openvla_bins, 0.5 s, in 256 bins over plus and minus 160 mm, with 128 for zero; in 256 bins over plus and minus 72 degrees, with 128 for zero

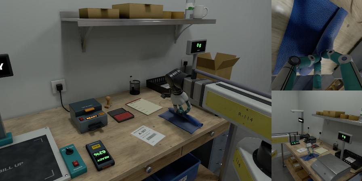R 267 120 1046, 30 76 58, 76 -56 34, 9, tips 0 -1 142, 15 11 147, -15 11 147. Camera 553, 0 -93 -37

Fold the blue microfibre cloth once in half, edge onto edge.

125 131 124 126 127 130 15 128 128 128 128 128 128 128 128 128
